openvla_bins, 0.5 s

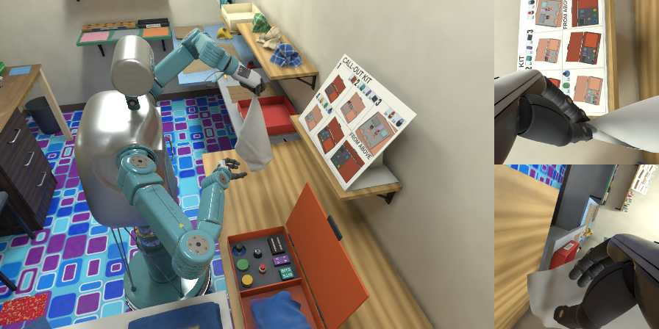R -28 22 1196, 73 2 69, -57 -54 61, 39, tips 15 20 124, 21 74 125, 4 74 125. L 39 -267 1133, 33 26 90, -88 -25 40, 0, tips 15 -40 126, 22 -50 126, 6 -46 124. Base. Camera 1012, 0 -75 -66

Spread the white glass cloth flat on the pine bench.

128 128 128 128 128 128 105 128 128 128 128 128 128 128 128 128 127 128 129 113 93 87 1 128 128 128 128 128 128 128 128 128 128 128 128
